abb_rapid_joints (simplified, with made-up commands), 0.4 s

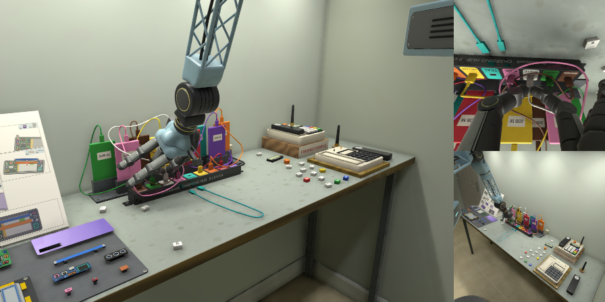R joints -69 71 -12 90 30 -13 -87, 534 685 897, 47 34 -81, -57 82 2, 2, tips 0 -14 177, 30 126 155, 0 11 177, -30 128 154. Torso joints 768. Base. Camera -398 589 1231, 95 -9 -29, -9 -100 0
MoveAbsJ [-68.7,70.7,-12.1,90.1,29.8,-13.2,-87.4], v10, fine, tool0;
g_MoveTo 1.6;
Set_thumb [0.0,-13.6,176.6];
Set_index [30.3,126.2,155.2];
Set_middle [0.0,11.3,177.1];
Set_ring [-30.3,127.7,154.1];
Set_torso [768.1];
Set_base [0.0,0.0,0.0];

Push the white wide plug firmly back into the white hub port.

MoveAbsJ [-70.5,72.6,-13.4,89.9,31.5,-15.7,-86.7], v30, fine, tool0;
g_MoveTo 0.0;
Set_thumb [0.0,-6.9,172.8];
Set_index [30.3,126.3,155.2];
Set_middle [0.0,6.2,176.6];
Set_ring [-30.3,128.3,153.5];
